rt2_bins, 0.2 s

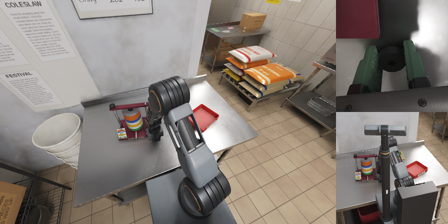R 433 90 18, 0 0 -100, 3 -100 0, 30. Base. Head -18 48. Camera 15 142 747, 63 -21 -75, -31 -95 0

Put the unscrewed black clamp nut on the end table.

0 128 128 124 128 128 128 125 128 128 128 128 128
